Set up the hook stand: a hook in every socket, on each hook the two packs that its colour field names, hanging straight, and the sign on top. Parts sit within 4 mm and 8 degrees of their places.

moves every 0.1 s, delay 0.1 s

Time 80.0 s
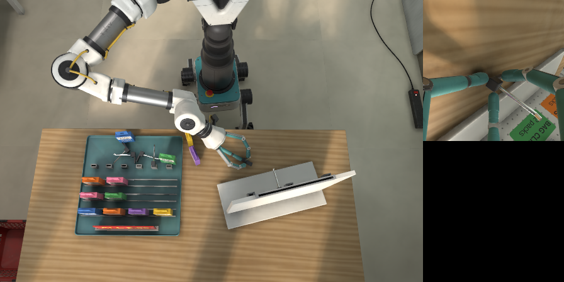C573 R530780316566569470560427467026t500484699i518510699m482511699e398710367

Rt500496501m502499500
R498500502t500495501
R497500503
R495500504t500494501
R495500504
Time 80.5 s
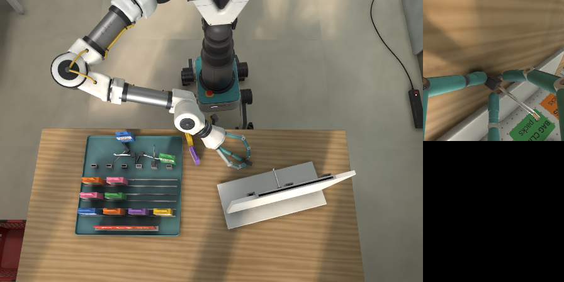C573 R530780316566569470560427467025t500483699i517510699m483510699e398709367

R494500504t500494502
R494500504t500494502
R494501504t500493502
R495501504
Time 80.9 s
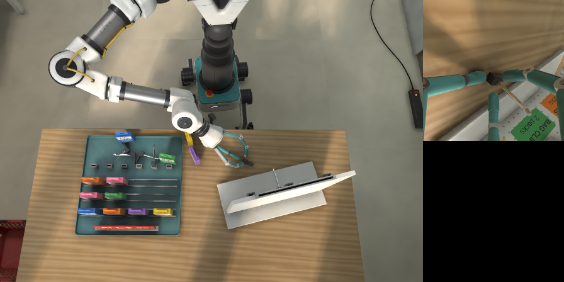C573 R528780317566569469560427467026t500482699i517510699m483510699e396709369

Rt500493502
hold
Rt500492502
hold
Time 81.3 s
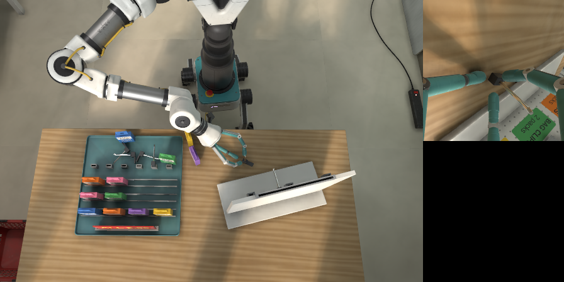C573 R527780318566568469560427467026t500482699i517510699m483510699e395709370

hold
R502499501503501505500t500490502i501500500m499500500e509485490
R504498500506502512500
R508497499511503521500t500489502
R511498498514504528500
R512499498517504533500
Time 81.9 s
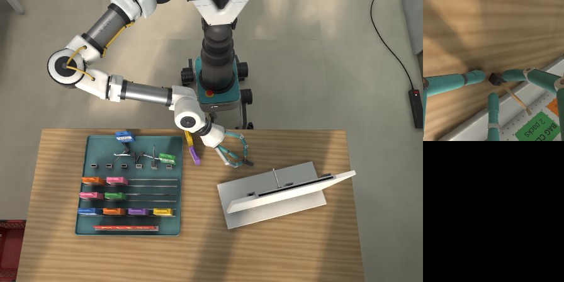C573 R527779317558576472567436463028t500480699i518510699m482510699e401702364

R512500498517504534500
R511502500515503530500
R509503501512502524500
R505502503507502515500
